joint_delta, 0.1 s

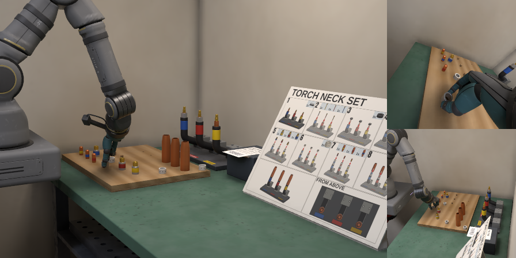R joints 0 30 -12 132 75 48 -130, 348 64 41, -22 14 -97, 54 84 0, 8, tips 13 24 104, 13 52 105, 5 37 58. Torso joints 571. Base. Camera -169 -1265 396, 51 84 -18, 86 -52 1

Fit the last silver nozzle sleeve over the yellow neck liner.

R482409477507438510619492t501511497i501489497m500500498 B500500500
